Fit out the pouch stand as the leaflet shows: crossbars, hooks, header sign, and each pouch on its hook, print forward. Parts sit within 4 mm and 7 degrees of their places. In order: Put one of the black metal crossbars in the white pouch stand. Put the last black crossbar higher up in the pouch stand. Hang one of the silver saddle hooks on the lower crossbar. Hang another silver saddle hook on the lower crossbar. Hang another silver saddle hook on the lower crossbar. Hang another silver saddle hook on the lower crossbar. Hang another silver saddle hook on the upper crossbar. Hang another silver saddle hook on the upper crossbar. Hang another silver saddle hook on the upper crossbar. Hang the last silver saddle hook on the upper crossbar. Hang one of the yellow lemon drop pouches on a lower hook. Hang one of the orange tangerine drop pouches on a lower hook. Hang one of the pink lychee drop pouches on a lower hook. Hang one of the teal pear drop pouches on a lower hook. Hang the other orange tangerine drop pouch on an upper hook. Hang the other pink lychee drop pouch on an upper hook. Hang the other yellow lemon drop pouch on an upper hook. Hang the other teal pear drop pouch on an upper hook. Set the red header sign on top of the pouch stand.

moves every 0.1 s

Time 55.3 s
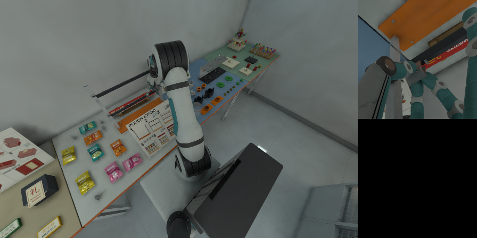C555 R453659436482596522435472570012t500485646i589471645m508511646r492511646l411471645e495550339

R499503501t500508495r498495498
R498501501t500508496m502495498
R498500502
R498500502r498495499
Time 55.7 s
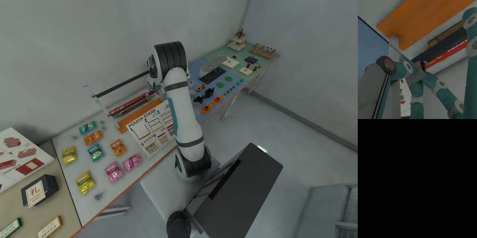C555 R452660437482596522435471571013t500484646i589471645m508511646r492511646l411471645e495550340

R498499503
R497499503
R498501502m499495498r501495498
R499503501t500507496
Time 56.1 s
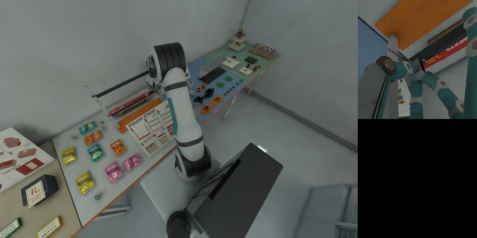C555 R451660438482596522435472571014t500485646i589471645m510511647r490511647l411471645e494551341

R500504500r502495497
R500505500m498495497
R500505500
R500505499
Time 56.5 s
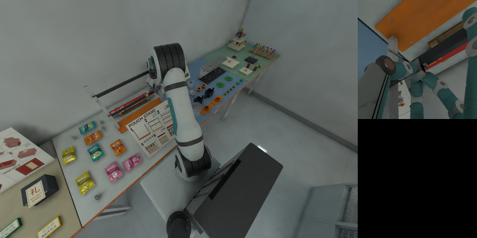C555 R451663438482596522435472571014t500485645i589471645m509512647r490512647l411471645e494552341

R500505499
R500505500
R501505500
Rt500506497r503495497
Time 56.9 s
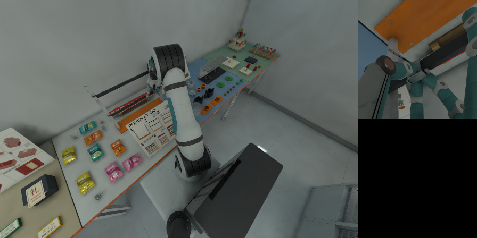C555 R451665438482596522435472571014t500485645i589471645m509512647r491512647l411471645e493553342

R500501500500500500500
R500501500
Rt500505498m497494497
R501499500
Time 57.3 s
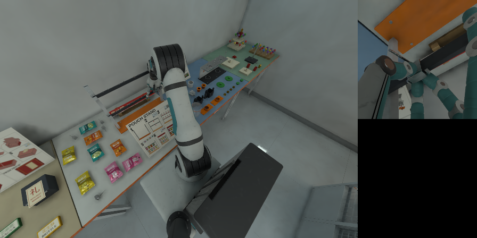C555 R451665438482596522435472571014t500485645i589471645m509512647r491512647l411471645e493553342

hold
hold
hold
R501499499
hold
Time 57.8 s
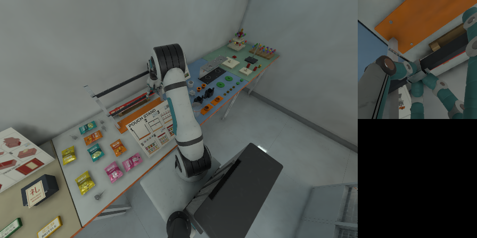C555 R451665438482596522435472571014t500485645i589471645m509512647r491512647l411471645e493553342

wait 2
Rt500505498m497496498r503496498
Rt500502499m499498499r501498499
Rt500499500m501500500r499500500
Rm501500500r499500500
Rt500499500m501501500r499501500
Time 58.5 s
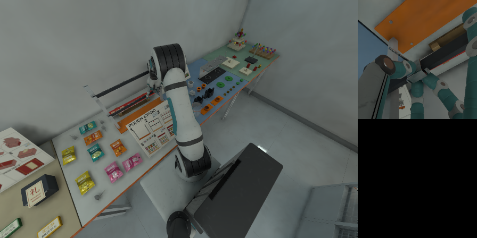C555 R451665438482596522435472571016t500483646i589471645m510513647r491513647l411471645e494553342

Rt500499500
Rt500498500m501502500r499502500
Rt500497500r498502500
Rt500498500i502499499m501502500l498500499
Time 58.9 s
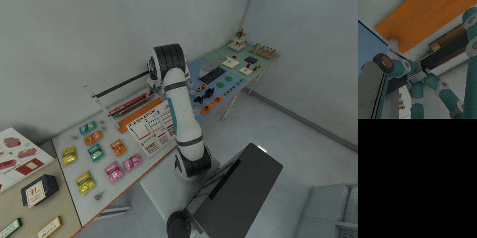C555 R451665438482596522435472571021t500481646i589471645m510514647r489515647l411471645e494553342

Ri508497496m502502499r498502499l492498496
hold
R501497499r499501500
R502493497
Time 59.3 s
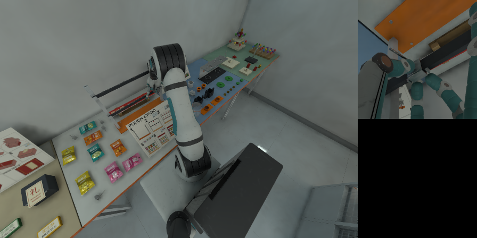C555 R452664438482596522435472571024t500481646i597469642m512516646r488516646l404469642e494553341

R506486490499499500500i506498496l494498496
R510480482498499501500i509497493l489496492
R511478470494492500500t500499501i510497493l488496491
R509479458490483499500i510497492l490497492
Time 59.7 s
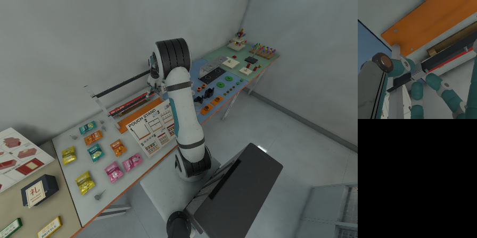C555 R455657428481597515429476566025t500480646i607465635m512516646r488517647l393465634e497547336

R503481457489474496500i507498494l493498495
R497482463490468494500i504499496
R493484471492465493500i504499496l498499498
R493486475493464493500i502499498
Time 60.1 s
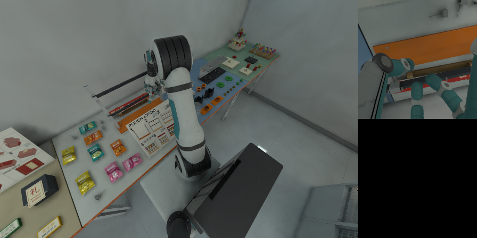C555 R454650413487599495405489529025t500479647i609465633m512516646r488517647l388464630e497543331

R493489479495463493500l499500499
R493492482497463494500i502499498
R493495484498464495500i504499496
R494498486498464496500
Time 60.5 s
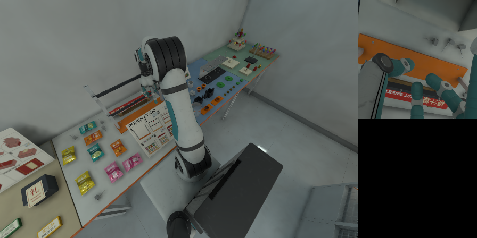C555 R451647406499599487402497482025t500479647i609465633m512516646r488517647l387464629e493544330

R494500487499464497500
R495502488499464497500i502499498
R495503488498464497500
R495504488498464498500
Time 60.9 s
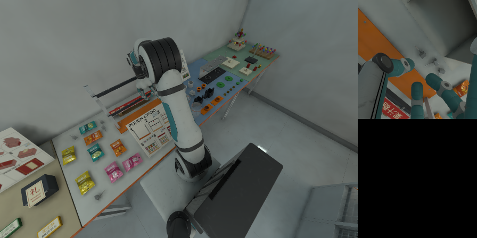C555 R449648400512599488430500429025t500479647i609465633m512516646r488517647l387464629e489544328

R494505488497464499500i504499496
R494507488497464500500
R494510487496464501500
R494511486496464502500i502499498
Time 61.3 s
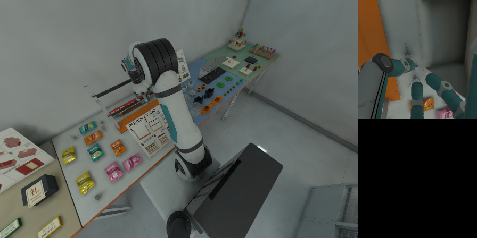C555 R446652395517598491477496403025t500479647i609465633m512516646r488517647l387464629e487544326

R492515485496464503500
R490520483495464504500
R486531480496468504500i504499496
R482543478498474505500
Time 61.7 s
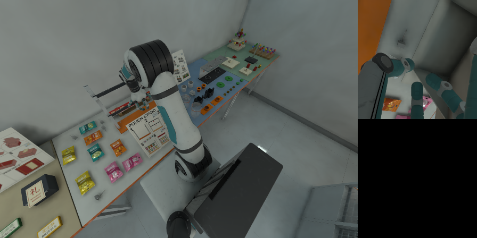C555 R440663387516599494526490404025t500479647i609465633m512516646r488517647l387464629e484544325

R478550476499480506500
R477552476500486507500i502499498
R478553475501490508500
R479553476503493509500
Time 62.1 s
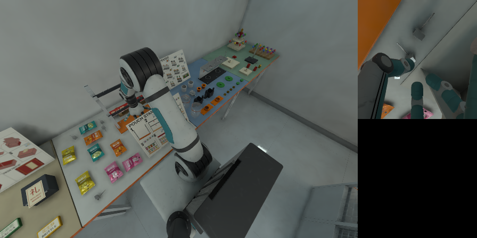C555 R431683378509600496545493411025t500479647i609465633m512516646r488516647l387464629e475550327

R482544479503496508500i504499496
R487533483502499506500
R493519490501501504500
Ri502499498
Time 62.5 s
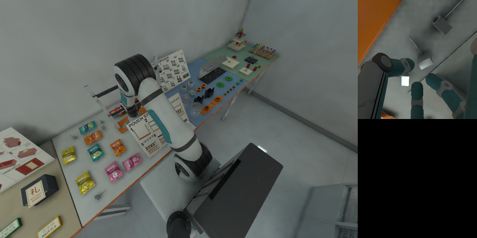C555 R425699371501600500548499413025t500479647i609465633m512516646r488516647l387464629e469555329

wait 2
Ri504499496
hold
R502500499500501501500
R505503498500503501500i502499498
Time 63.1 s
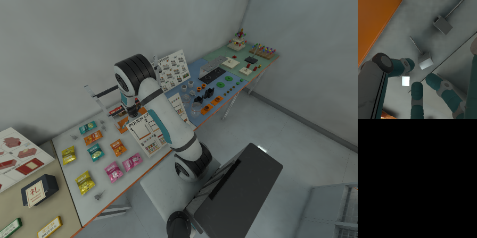C555 R425699371500600500548500412025t500479647i609465633m512516646r488516647l387464629e469555329

R508507498500506500500
R510512498501507500500
R509515498501506500500i504499496
R505514499
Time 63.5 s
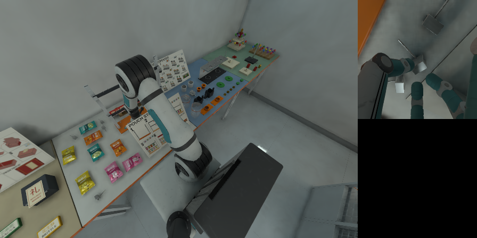C555 R428704370500600500540500408025t500479647i609465633m512516646r488516647l387464629e469557330

R503512499
R501509500
R501505500t500503500m499499500r502498500
Rt500505500m497497500r503496500
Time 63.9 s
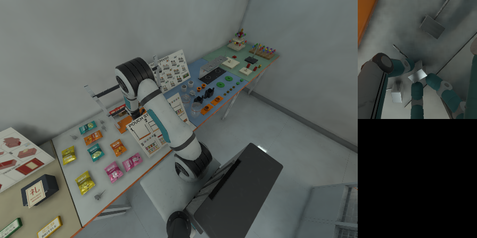C555 R428708370500600500539500408024t500480647i609465633m512516646r488516647l387464629e467559332

Rt500505500r503496500
Rt500505500m497497500r503496500
R501500500t500505500m497496500r503496500
Rt500500499r501500499
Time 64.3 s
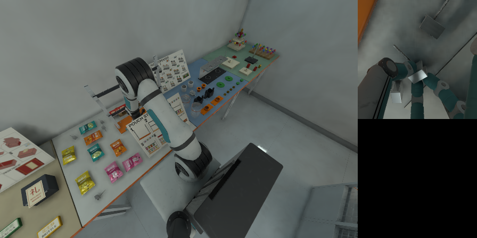C555 R428708370500600501539501408016t500485647i609465633m509514647r490513647l387464629e467559332

Rt500505497i503499497m498497498r503496497l501500501
Rt500512493i501500499m495493495r506491494l505501504
R501499500t500518489i498501502m493489491r508487491l506502505
Rt500518489i495501504m493488491r508486491l506502505
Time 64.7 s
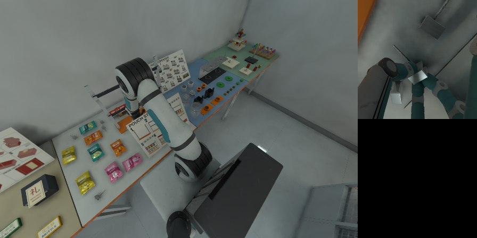C555 R428709370500600500539500408012t500486646i608465634m508512646r492512646l390464631e467559332

R502497500i495501504m494488492r507487492l506502505
R503494502i495501504l506502505
R504487506i496501503l506502504
R507476511499501500500i497501502r506487492l506502504
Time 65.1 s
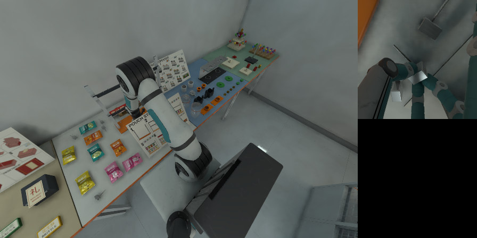C555 R429706371500600501539501408011t500487646i602467639m507512645r493512646l398467638e469558331

R509463515l506502504
R511451517498501497500m495488493l507502504
R512442518498501495500i498501501l507502504
R511437518498501494500i497501502r506486492l506502503
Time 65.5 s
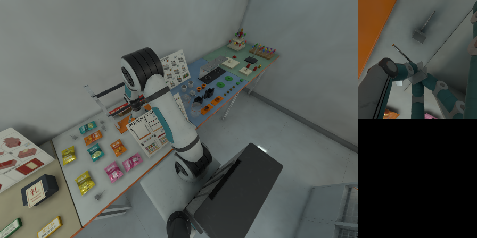C555 R432690377502600499538498407011t500487646i600467640m507512645r493512646l405469642e477549327

R511437517499504493500i496501502l505502502
R510439517500513493500
R509445517501522494500i497501502r505486492
R507457515502530496500i496501502
